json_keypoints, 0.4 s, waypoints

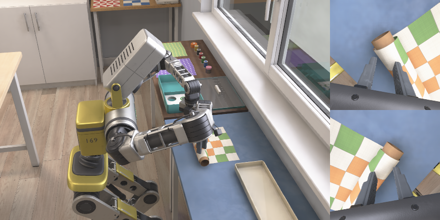R 384 -59 65, 0 0 -100, -71 -71 0, 31. L 376 130 56, 1 0 -100, 71 -70 1, 31. Base. Camera 77 -1221 1045, 11 83 -55, 99 -13 -1
{"right": {"points": [384.5, -58.8, 184.9, 402.5, -41.1, 64.8, 366.5, -77.3, 65.0]}, "left": {"points": [375.2, 130.2, 175.8, 394.6, 111.6, 56.1, 358.1, 147.7, 55.6]}, "base": [0.0, 0.0, 0.000]}

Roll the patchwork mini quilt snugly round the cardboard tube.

{"right": {"points": [386.6, -59.3, 172.9, 404.1, -41.4, 52.8, 368.0, -77.6, 53.0]}, "left": {"points": [388.8, 130.5, 172.8, 406.8, 112.2, 52.8, 370.3, 148.4, 52.8]}}
